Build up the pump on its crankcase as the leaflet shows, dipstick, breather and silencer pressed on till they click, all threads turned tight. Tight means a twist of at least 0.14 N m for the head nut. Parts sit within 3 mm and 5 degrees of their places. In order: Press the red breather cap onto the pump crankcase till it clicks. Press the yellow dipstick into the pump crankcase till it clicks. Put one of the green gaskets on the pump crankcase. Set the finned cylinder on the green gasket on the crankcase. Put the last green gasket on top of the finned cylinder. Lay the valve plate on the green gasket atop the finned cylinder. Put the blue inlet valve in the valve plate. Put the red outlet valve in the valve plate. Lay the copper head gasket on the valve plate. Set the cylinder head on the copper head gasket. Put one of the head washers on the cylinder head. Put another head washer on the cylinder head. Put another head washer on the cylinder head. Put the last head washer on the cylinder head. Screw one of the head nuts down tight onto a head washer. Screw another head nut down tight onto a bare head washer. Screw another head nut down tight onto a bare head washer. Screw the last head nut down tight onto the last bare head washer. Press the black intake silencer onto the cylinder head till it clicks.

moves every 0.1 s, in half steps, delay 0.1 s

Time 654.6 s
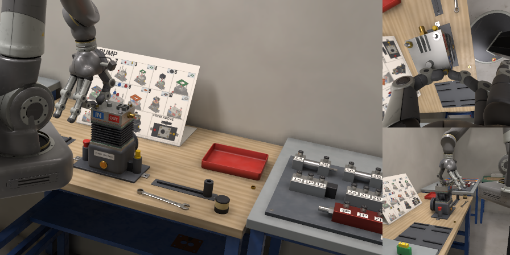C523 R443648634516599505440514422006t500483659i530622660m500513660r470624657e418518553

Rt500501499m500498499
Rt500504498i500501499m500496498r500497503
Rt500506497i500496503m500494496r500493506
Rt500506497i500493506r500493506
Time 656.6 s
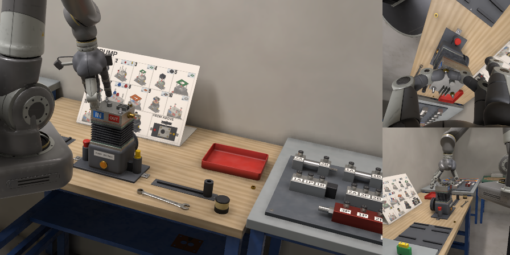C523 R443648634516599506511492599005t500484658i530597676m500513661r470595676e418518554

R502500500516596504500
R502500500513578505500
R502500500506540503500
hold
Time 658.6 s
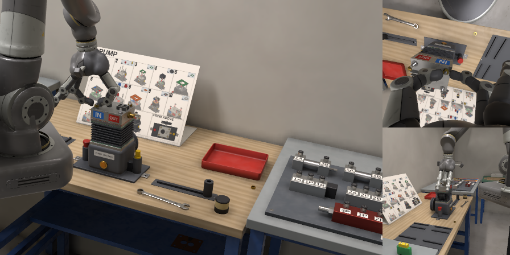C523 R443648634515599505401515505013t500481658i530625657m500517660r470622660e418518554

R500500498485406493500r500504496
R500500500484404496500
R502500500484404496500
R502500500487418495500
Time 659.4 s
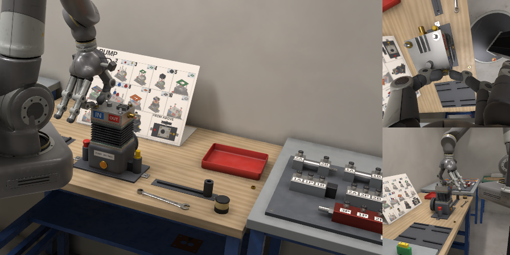C523 R443648633516599506440514422013t500481658i530625657m500517660r470621660e418518553

Rt500505500m500495500
hold
Rt500505500m500495500
Rt500499499m500495500
Rt500501499m500498499
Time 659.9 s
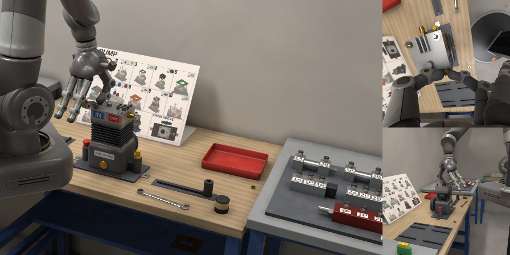C523 R443648634516599506439514422006t500483659i530625657m500513661r470621660e418518553

R500500500t500503497i500498502m500495497r500501499
Rt500506497i500493506m500494496r500497503
Ri500491508m500493496r500493505
R500500500502512502500t500506497i500491507m500492496r500492506
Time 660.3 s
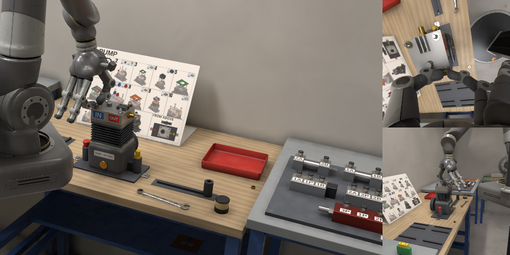C523 R443648633516599505439514422006t500483658i530620661m500512660r470618663e418518553

R500500500508548503500i500491507r500492506
R500500500513582505500i500494504r500492505
R500500502514596505500i500497502r500494504
R500500502516596504500
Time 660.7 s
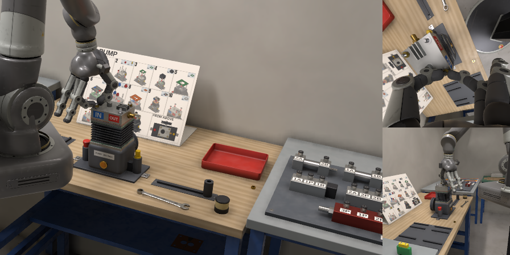C523 R443648634516599505412516456006t500483658i530609670m500512660r470607670e418518554

R500500500516596504500i500497502m500492495r500496502
R500500500517596506500
R502500502515596507500
R502500502515596507500r500496502
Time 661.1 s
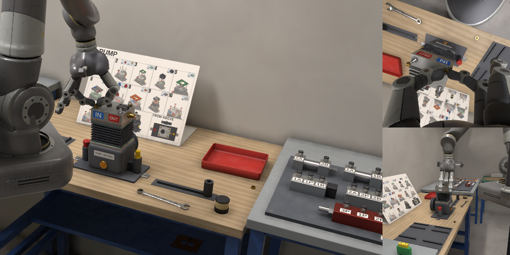C523 R443648634516599506405514528006t500484658i530606671m500513660r470603673e418518554

R502500502516596504500
R502500500516596504500m500491495r500496502
R502500500517596506500
R502500500517596506500r500497501
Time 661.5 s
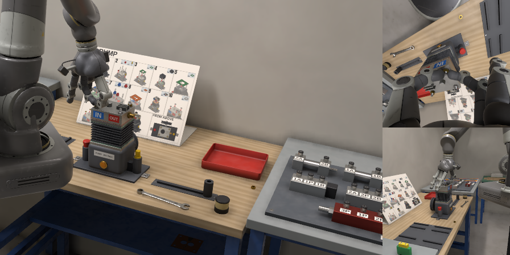C523 R443648634516599506449503586005t500484658i530606671m500513661r470599675e418518554

R502500500516596504500
R502500500514596505500r500497501
R502500500515596507500
R502500500517596506500
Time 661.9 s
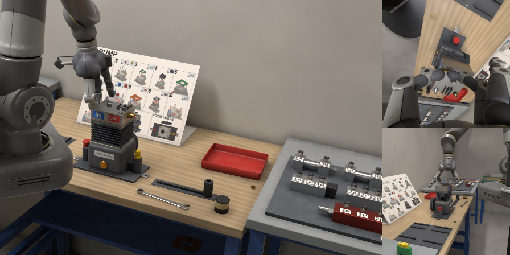C523 R443648634516599505520491598005t500484658i530606671m500513661r470596676e418518554

R502500500514576505500
R502500500506538501500
R502500500502510500500
hold
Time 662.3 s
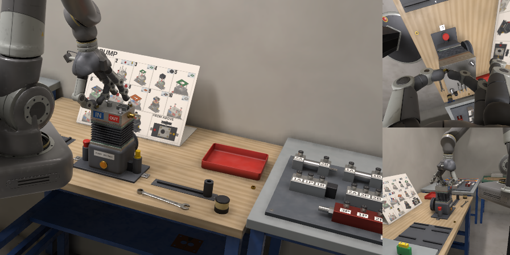C523 R443648634516599506561486578005t500484658i530606672m500513661r470595676e418518554

hold
R502500500500496500500t500502499m500495497
R502500500498488500500t500501500m500499500
R502500500492456497500t500499500m500501500
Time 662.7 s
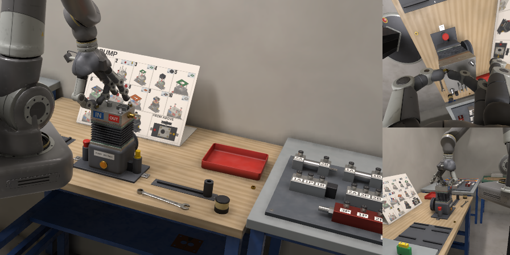C523 R443648634515599506559486579006t500484658i530606672m500513661r470595676e418518554

R500500500487422495500t500497500m500503500
R500500500486406495500t500497500m500504500
R498500500483402494500i500502498m500504500r500504498
R498500500483404494500t500499500i500510493m500502500r500515492
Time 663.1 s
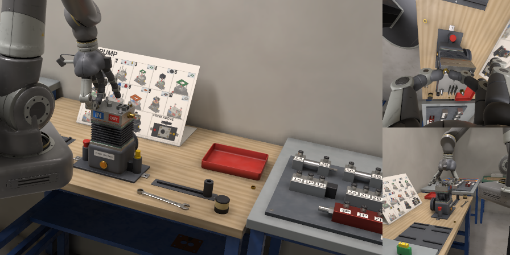C523 R443648634515599506506493600011t500481658i530606672m500516661r470595676e418518554

R498500500484404496500i500514489r500517491
R500500498486404495500i500512491m500500499r500516490
R500500498486404495500i500509492r500515489
R498500498483406494500i500506495r500512491
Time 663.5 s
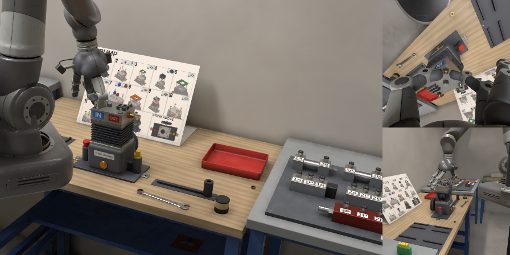C523 R443648634515599506437505577013t500481658i530619661m500517660r470614666e418518554

R500500500483406494500
R500500500486404495500i500502498r500503497
R500500498486404495500
R500500498483406494500r500503497
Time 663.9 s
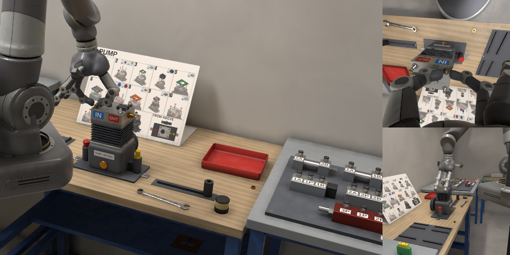C523 R443648634515599506402514514013t500481658i530624658m500517660r470622659e418518554

R500500500483406494500
R500500500486404495500
R502500498486404495500
R502500498486418495500r500504496
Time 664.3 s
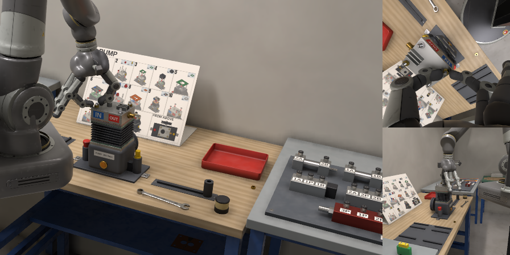C523 R443648634516599506419516444013t500481658i530624657m500517660r470622660e418518554

R500500500492454497500
hold
Rr500503497
hold
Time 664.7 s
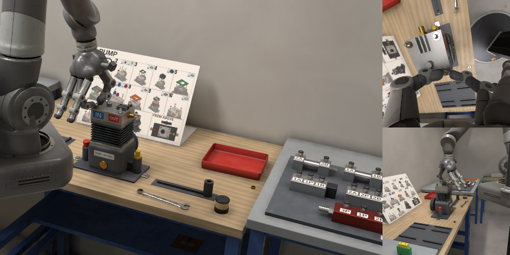C523 R443648633516599505440514422013t500481658i530624657m500517660r470622660e418518554

R500500500500500500500t500505500m500495500r500503497
hold
Rt500505500m500495500
Rt500499499m500495500
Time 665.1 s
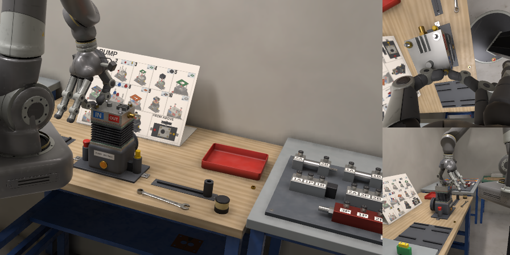C523 R443648634516599505440514422006t500484659i530624657m500513660r470621661e418518554

Rt500501499m500498499
Rt500503497i500497503m500496497r500502498
Rt500505497i500493505m500494496r500497502
Rt500505497i500493506m500493496r500494505
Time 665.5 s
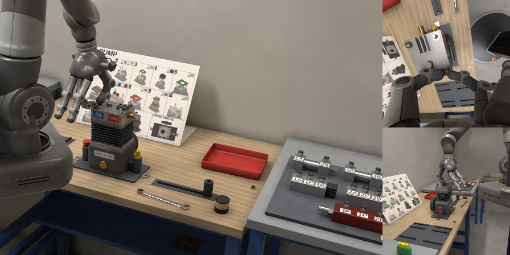C523 R443648634516599505440514422006t500483658i530621660m500512660r470618663e418518554

R500500500502512500500t500506497i500492506r500494505
R500500500508548503500i500492506r500495503
R500500500514582505500i500492505r500496503
R500500500516596504500i500492505m500492496r500496503
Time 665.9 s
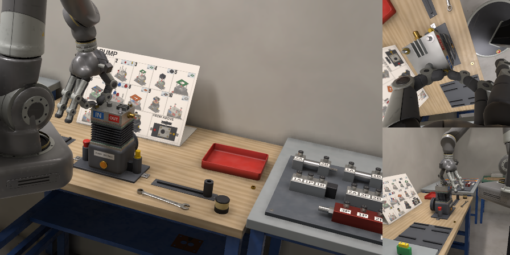C523 R443648634516599505417517447006t500483658i530611667m500512660r470610669e418518554

R500500500515596507500i500492505r500495503
R500500500515596507500t500505497i500492505r500498501
R500500500516598504500i500492505
R500500500516596504500i500491504r500497501
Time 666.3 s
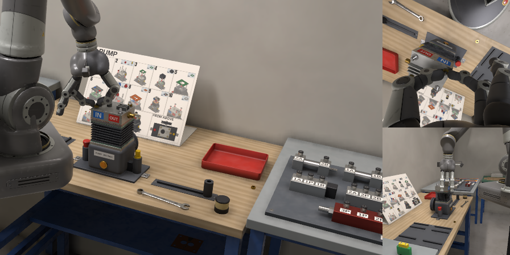C523 R443648634516599505403515519006t500484658i530602673m500513660r470607671e418518554

R502500500517596506500
R502500500517596506500i500495502r500495503
R502500500515596507500r500494503
R502500500515596507500
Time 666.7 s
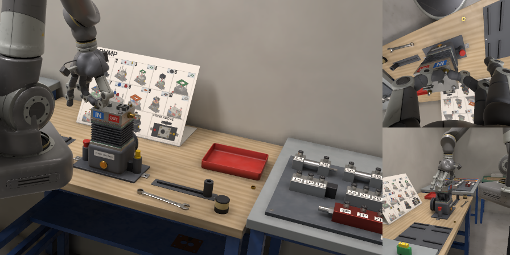C523 R443648634515599505441505581006t500484658i530595676m500513661r470601674e418518554

R502500500516596504500
R502500500516596504500t500504498m500491495r500497501
R504500500517596506500
R504500500515596507500r500497501
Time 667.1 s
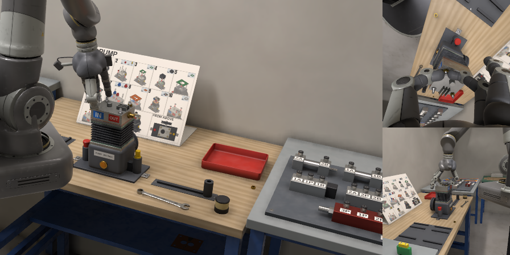C523 R443648634515599506511492599006t500484657i530594676m500513661r470596676e418518554

R504500500514596505500
R502500500512578503500
R502500498508540501500
hold
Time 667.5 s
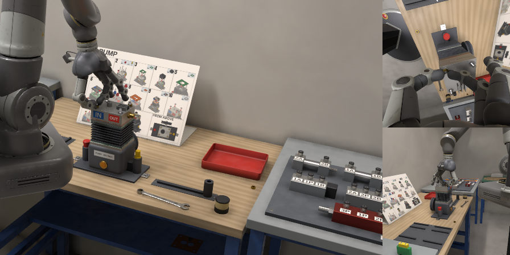C523 R443648634516599506561486578006t500484658i530594676m500513661r470594676e418518554

hold
R502500500500496500500t500503499m500493496
R502500500498488500500t500501499m500497498
R502500500492454499500t500499500m500501500
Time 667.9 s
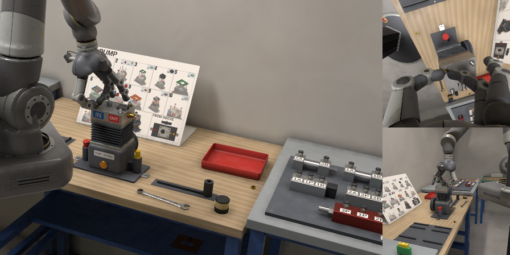C523 R443648634516599506558486580006t500484658i530594676m500513661r470594676e418518554

R500500500487420495500t500498500m500502500
R500500500485406493500t500497500m500504500
R498500500485404493500
R498500500484404496500t500499500i500511494m500503500r500511494
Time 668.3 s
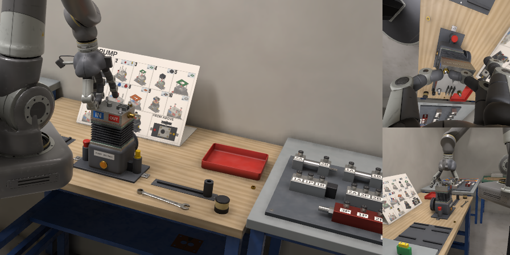C523 R443648634516599506496494600011t500481658i530594676m500516660r470594676e418518554

R500500498484404496500i500517491m500501500r500517491
R500500500485404493500i500522487r500517490
R498500500485404493500i500517489r500515490
R498500498483404494500i500511492r500513491
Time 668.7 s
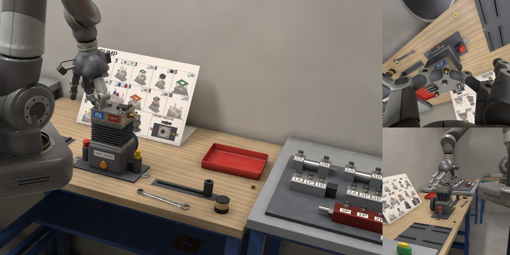C523 R443648634516599506430507571013t500481658i530616664m500517661r470613666e418518554

R500500498484406496500i500507494r500510493
R500500498484406496500i500505496r500506495
R500500500483406494500
R500500500485404493500
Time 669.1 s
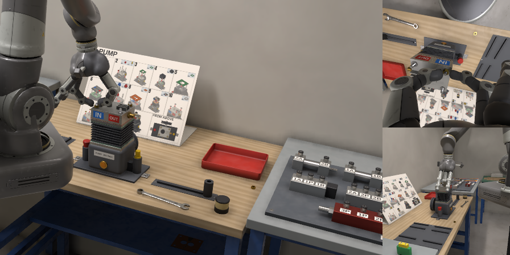C523 R443648634516599505401516505013t500481658i530625657m500517661r470624658e418518554

R500500498486404495500
R500500498484404496500
R502500498483406494500
R502500500487418495500
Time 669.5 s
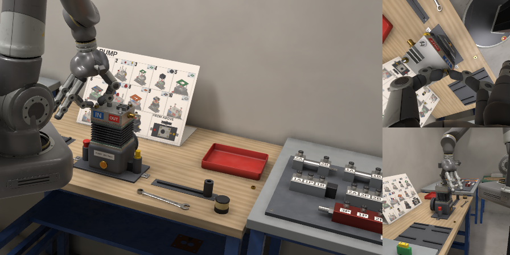C523 R443648634516599505424516436013t500481658i530625657m500517661r470624657e418518554

R500500500494452497500
hold
hold
hold
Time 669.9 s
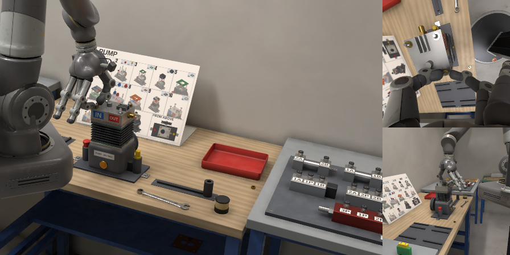C523 R443648634517598506440515421013t500481658i530624657m500517661r470624657e418518554

Rt500505500m500494499
hold
Rm500495500
R500500498t500499500m500499500
R500500498t500501498m500497498r500499501
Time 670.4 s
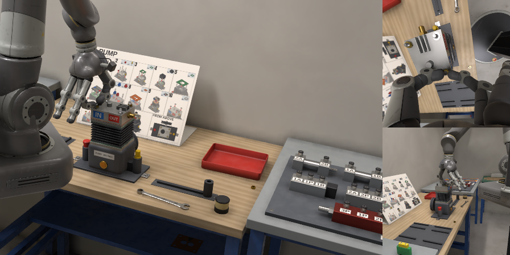C523 R443648634517598506440515422007t500483658i530624657m500513660r470624657e418518554

Rt500503497i500496503m500494496r500494505
R500500500500512502500t500505497i500492506m500493496r500493506
R500500500506548503500i500493506r500492506
R500500500514582505500i500492506r500492506
R500500500516596504500i500492506r500492506
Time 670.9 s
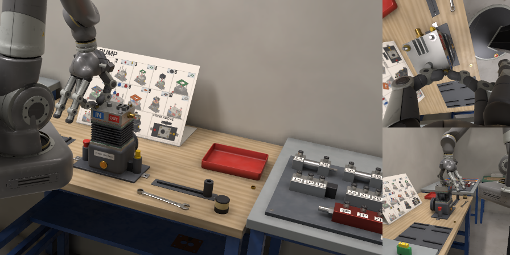C523 R443648634516599505422516439006t500483658i530618663m500512660r470616664e418518554

R500500500517596506500i500492506r500492505
R500500500515596507500i500492505m500493496r500492505
R500500500515596507500i500492505m500492496r500492505
R502500500516596504500r500492505
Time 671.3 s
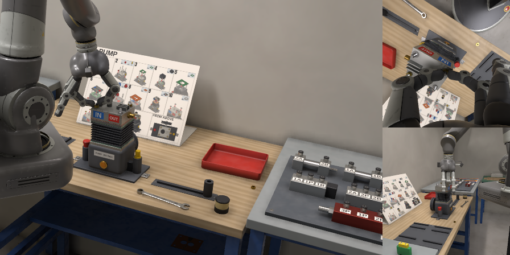C523 R443648634516599505402515510006t500483658i530607671m500512660r470606670e418518554

R502500500516596504500t500505498i500494503r500493504
R502500500515596507500
R502500500515596507500i500496502
R502500500516596504500i500496502r500498501
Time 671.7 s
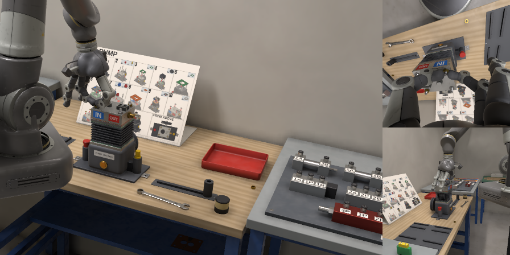C523 R443648634515599505434506575006t500484658i530600674m500513660r470599675e418518554

R502500500516598504500
R502500500517596506500
R504500500517596506500i500498501r500499500
R504500500517596506500
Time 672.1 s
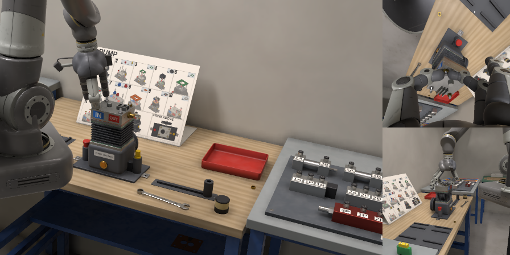C523 R443648634515599506501494600006t500484657i530597676m500513661r470598675e418518554

R502500500514596505500i500498500r500498500
R502500500513578505500
R502500500506538501500
R502500500502510500500
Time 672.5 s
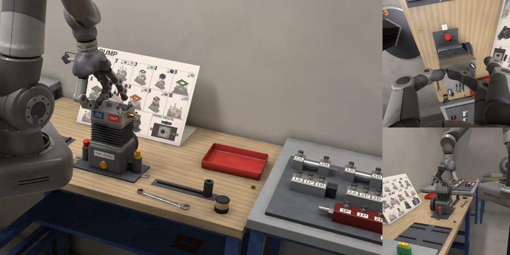C523 R443648634515599506560486579006t500484658i530594676m500513661r470595676e418518554

hold
hold
R502500500500496500500t500502499m500495497
R502500500498488500500t500501500m500499500
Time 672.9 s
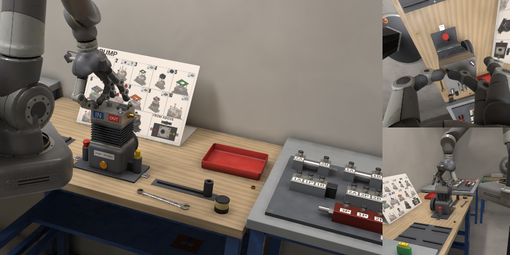C523 R443648634516599506561486578006t500484658i530595676m500513661r470595676e418518554

R502500500494454497500t500499500m500501500
R500502500487420495500t500497500m500503500
R500502500486406495500t500497500m500504500
R500500500486404495500t500498500
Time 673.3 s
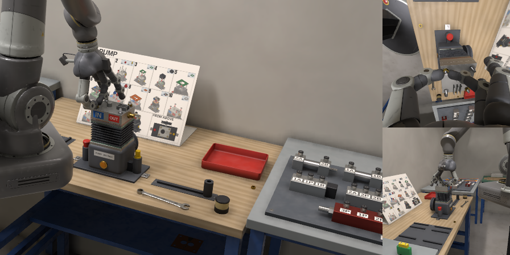C523 R443648634515599506523491597009t500482658i530595676m500515661r470595676e418518554

R498498500483404494500i500513494r500513493
R498500500483404494500i500517491r500520489
R498500500484404496500i500520488m500500499r500517490
R500500498486406495500i500516489r500514491
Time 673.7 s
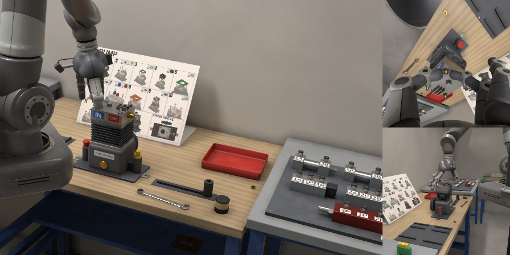C523 R443648634515599505452503588012t500481658i530608669m500517661r470610668e419518554

R500500498485406493500i500512491r500511492
R500500498483404494500i500507494r500508493
R498500500484404496500i500504496
R500500500486404495500r500503497
